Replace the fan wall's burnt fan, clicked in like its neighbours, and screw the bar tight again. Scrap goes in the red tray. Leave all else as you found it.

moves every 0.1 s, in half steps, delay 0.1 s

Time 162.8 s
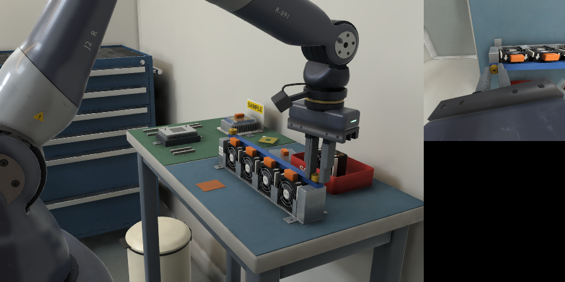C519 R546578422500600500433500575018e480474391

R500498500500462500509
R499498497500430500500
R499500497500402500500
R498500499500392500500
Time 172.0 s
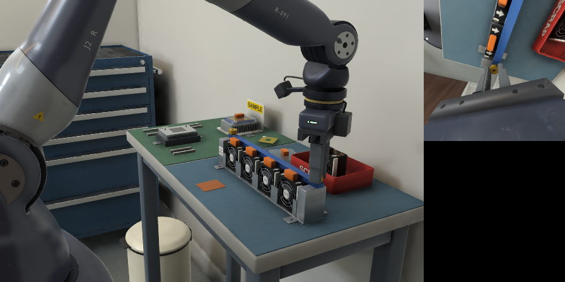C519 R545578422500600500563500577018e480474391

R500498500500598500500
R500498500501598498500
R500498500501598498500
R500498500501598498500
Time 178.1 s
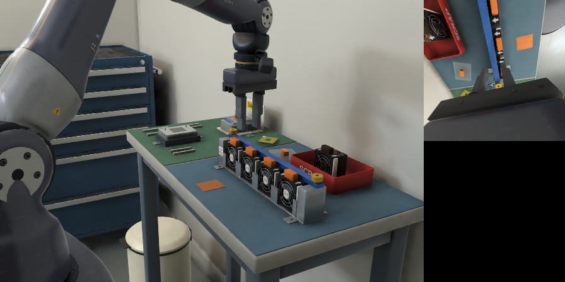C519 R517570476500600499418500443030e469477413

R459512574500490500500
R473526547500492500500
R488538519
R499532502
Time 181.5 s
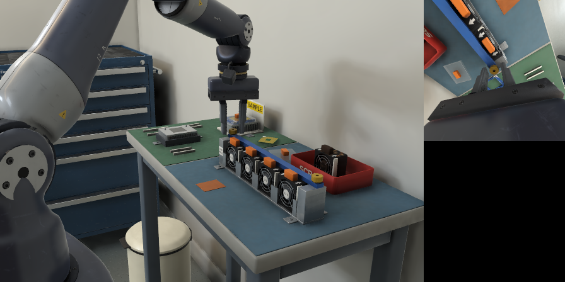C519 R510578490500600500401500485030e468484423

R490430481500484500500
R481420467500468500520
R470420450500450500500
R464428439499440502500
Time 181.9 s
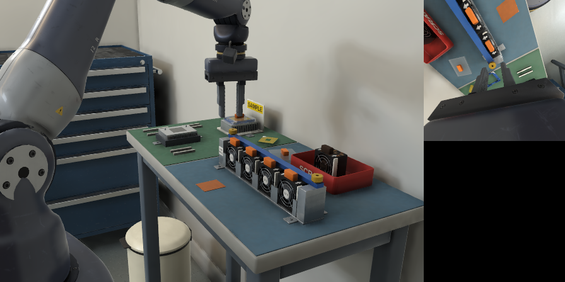C519 R508565486500600500404500473031e464478418

R462438438499440502500
R468446445500444500500
R475460458500458500500
R483472472497472501500
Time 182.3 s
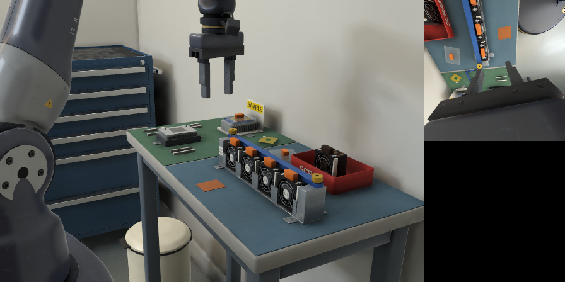C519 R500551474500600501424501435050e456468405

R492486486497486501500
hold
hold
hold
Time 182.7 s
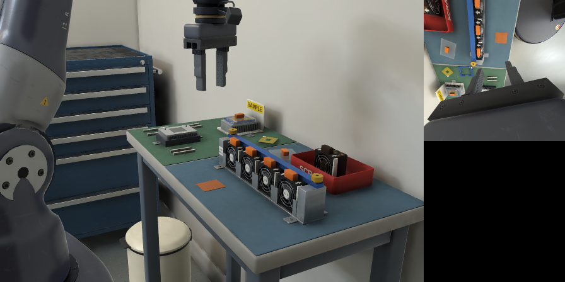C519 R498547471500600500434500425050e454466401

hold
hold
hold
hold
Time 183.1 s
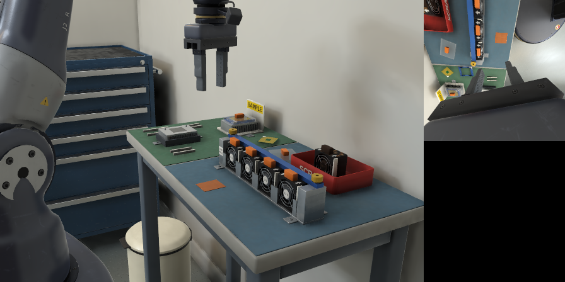C519 R498547471500600500434500425050e454466401

hold
hold
hold
hold
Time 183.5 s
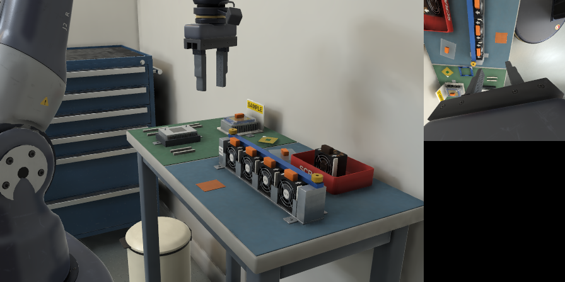C519 R498547471500600500434500425050e454466401

done
